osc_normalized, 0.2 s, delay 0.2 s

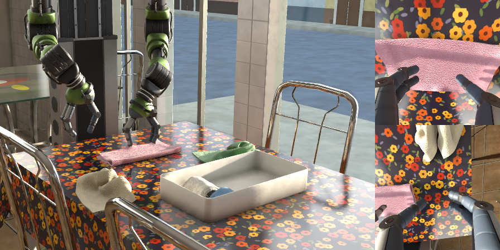R 327 -210 919, 0 0 -100, -1 -100 0, 42, tips 0 -30 145, 12 29 147, -12 29 146. L 274 37 832, -1 0 -100, -1 -100 0, 71, tips 0 45 145, 12 -44 146, -12 -44 147. Base. Camera 1882 -880 1391, -79 55 -26, 57 82 2

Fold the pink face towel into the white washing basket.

[-0.002, 0.001, 0.005, 0.000, 0.000, 0.000, 0.33, 0.000, 0.000, 0.000, 0.000, 0.000, 0.000, 0.000, 0.000, 0.000, 0.000, 0.000, 0.000, 0.000, 0.000, 0.000, -0.14, 0.000, 0.000, 0.000, 0.000, 0.000, 0.000, 0.000, 0.000, 0.000, 0.000, 0.000, 0.000]
